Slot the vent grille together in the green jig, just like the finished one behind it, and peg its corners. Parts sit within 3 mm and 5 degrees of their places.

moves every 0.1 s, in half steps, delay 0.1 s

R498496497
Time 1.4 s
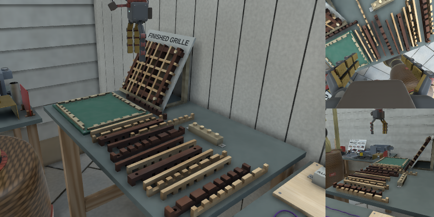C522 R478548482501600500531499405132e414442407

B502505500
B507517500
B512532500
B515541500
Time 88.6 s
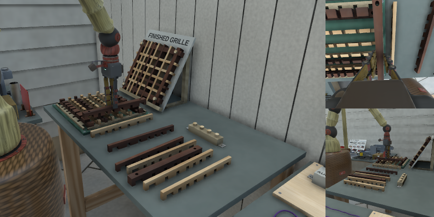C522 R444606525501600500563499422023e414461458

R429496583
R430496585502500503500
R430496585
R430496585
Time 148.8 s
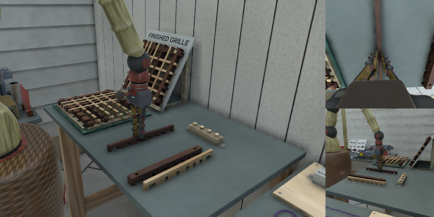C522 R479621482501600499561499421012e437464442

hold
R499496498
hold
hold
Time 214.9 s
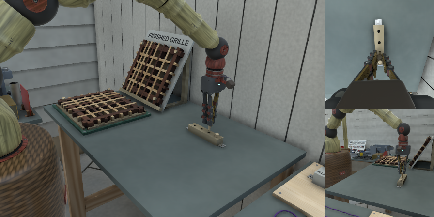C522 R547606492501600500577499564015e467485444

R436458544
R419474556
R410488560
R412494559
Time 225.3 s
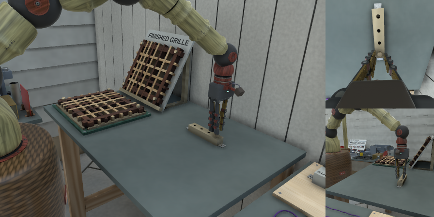C522 R554613483501600500577499564026e473491441

R499526498
R499514498
hold
hold
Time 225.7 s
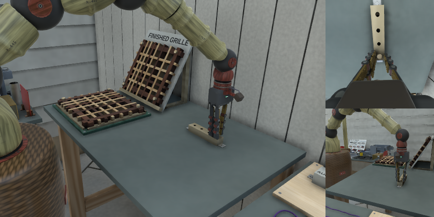C522 R555618483501600500577499564026e474493441

hold
R498498497500500500474
R499498498
hold
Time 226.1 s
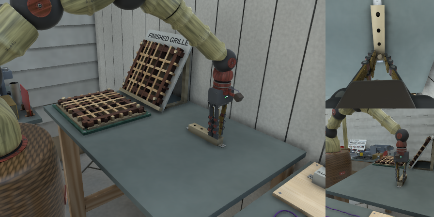C522 R554618483501600500577499564026e474493441

hold
hold
hold
R498496497
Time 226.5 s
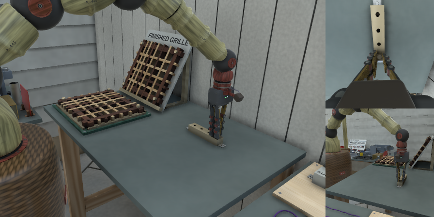C522 R554618483501600500577499564016e474493441

hold
hold
hold
hold
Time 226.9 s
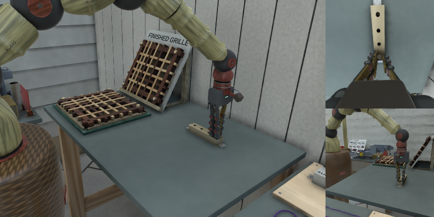C522 R554618483501600500577499564015e474493441

hold
R498482497
R498466497
R499448498
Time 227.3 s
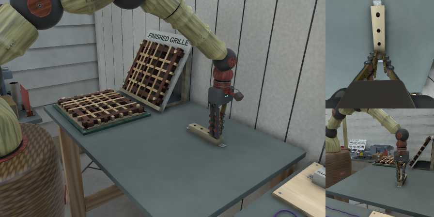C522 R554614483502600500577499564015e473491441

R493440497
R474434502
R446440507
R418458512
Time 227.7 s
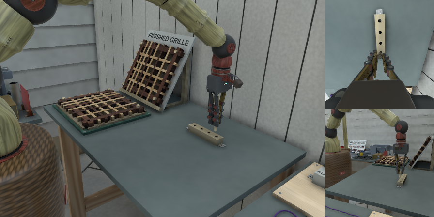C522 R549603484502600500577498564015e467481439

R397476515
R391488517
R391492517
R391496517
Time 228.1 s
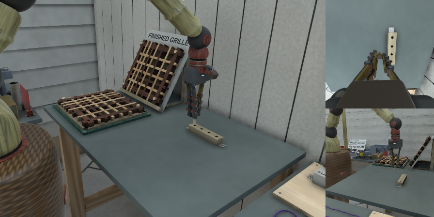C522 R526600488502600500577498564015e453470440

R391498517
R391498517
R391496517
R390496515
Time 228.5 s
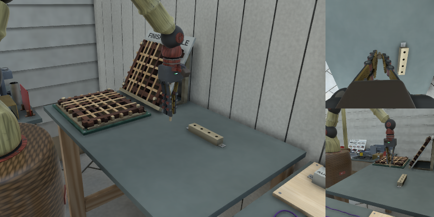C522 R503600492502600500577498564015e441462440

R390496515
R391496517
R392496518
R391498517
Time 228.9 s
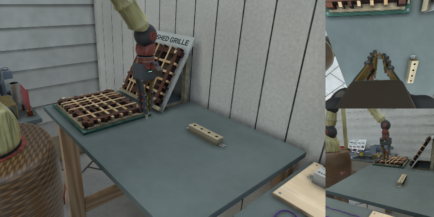C522 R479600496502600500577498564015e428457441

R390496518
R390496518
R391498517
R391498517
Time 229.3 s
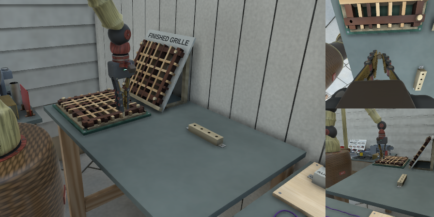C522 R456600500503600500577498564015e417453441

R390498518
R392504518
R397510518
R415516515
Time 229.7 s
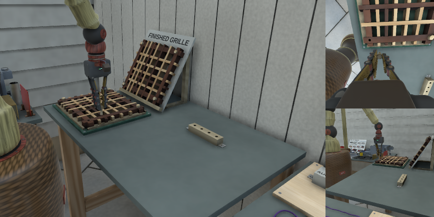C522 R433602504503600500577498564015e407452442

R434522511
R460524506
R483522500
R496512498
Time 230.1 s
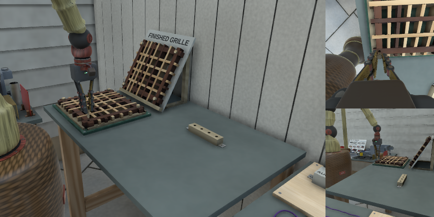C522 R423607506502600500577499564015e404454446

R499502498
hold
hold
R499498498
